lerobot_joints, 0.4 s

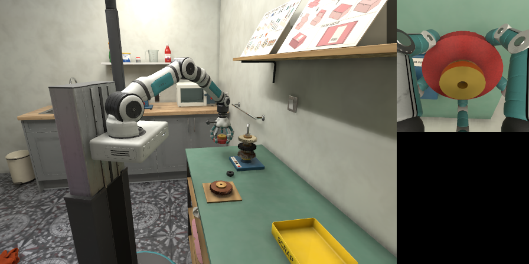R joints -60 60 65 0 55 1, 404 590 938, 0 0 -100, 52 86 0, 102, tips 0 -60 146, 57 -19 147, 34 47 147, -34 47 147, -56 -18 147. Torso joints 784. Base. Camera 493 -767 1413, -17 94 -30, 98 18 0
{"j1.pos": -59.6, "j2.pos": 60.1, "j3.pos": 65.1, "j4.pos": 0.3, "j5.pos": 54.6, "j6.pos": 0.6, "grip.pos": 64, "thumb_x.pos": 0.0, "thumb_y.pos": -60.4, "thumb_z.pos": 146.5, "index_x.pos": 56.8, "index_y.pos": -18.5, "index_z.pos": 146.6, "middle_x.pos": 34.2, "middle_y.pos": 47.0, "middle_z.pos": 146.7, "ring_x.pos": -34.3, "ring_y.pos": 46.7, "ring_z.pos": 146.7, "little_x.pos": -56.1, "little_y.pos": -18.5, "little_z.pos": 146.6, "t1.pos": 783.7, "forward.pos": 0.0, "left.pos": 0.0, "turn_left.pos": 0.0}

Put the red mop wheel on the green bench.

{"j1.pos": -62.6, "j2.pos": 68.9, "j3.pos": 60.5, "j4.pos": 0.2, "j5.pos": 50.1, "j6.pos": 0.2, "grip.pos": 55, "thumb_x.pos": 0.0, "thumb_y.pos": -37.3, "thumb_z.pos": 142.7, "index_x.pos": 22.5, "index_y.pos": -7.8, "index_z.pos": 137.9, "middle_x.pos": 13.8, "middle_y.pos": 18.9, "middle_z.pos": 137.9, "ring_x.pos": -13.9, "ring_y.pos": 18.8, "ring_z.pos": 137.9, "little_x.pos": -22.0, "little_y.pos": -6.7, "little_z.pos": 137.8, "t1.pos": 783.9, "forward.pos": 0.0, "left.pos": 0.0, "turn_left.pos": 0.0}
